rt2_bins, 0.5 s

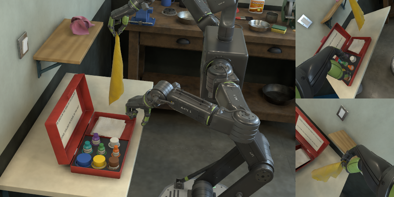R 495 -83 1219, 14 4 -99, 95 27 15, 0, tips 17 45 122, 23 57 125, 6 53 124, -10 43 56, -22 42 51. L 339 337 1053, 8 -6 -100, -78 62 -10, 40, tips 15 -19 124, 24 -74 125, 6 -75 125, -10 -40 66, -22 -39 60. Base. Camera 210 1626 1965, 6 -84 -53, -99 -10 5

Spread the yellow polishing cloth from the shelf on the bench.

0 128 128 128 128 128 128 255 128 128 128 128 128 128 128 128 128 128 128 128 128 128 128 128 128 128 128 128 128 149 128 128 128 128 128 128 128 128 128 128 128 128 128 128 128 128 128 128
